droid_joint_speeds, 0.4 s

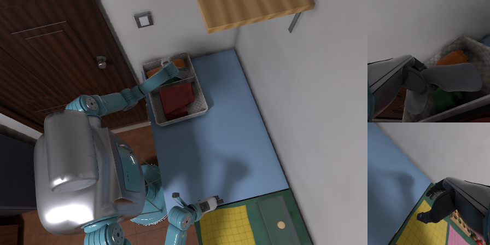R joints 20 53 -32 139 21 -84 55, 407 -238 993, 11 1 -99, 99 0 11, 54, tips 15 12 125, 21 81 126, 4 81 125. L joints 27 25 6 76 -23 -96 78, 447 564 896, -2 12 -99, 12 -99 -12, 16, tips 14 -30 125, 21 -61 126, 4 -61 125. Torso joints 382. Base. Camera 363 -256 2044, 5 37 -93, 95 -32 -7

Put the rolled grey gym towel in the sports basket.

[0.00, 0.00, 0.00, 0.00, 0.00, 0.00, 0.00, 0.44, 0.000, 0.000, 0.000, 0.000, 0.000, 0.000, 0.000, 0.000, 0.000, -0.01, -0.01, 0.00, -0.04, 0.00, 0.05, 0.02, 0.99, 0.000, 0.000, 0.000, 0.000, 0.000, 0.000, 0.000, 0.000, 0.000, 0.000, 0.000, 0.000, 0.000]
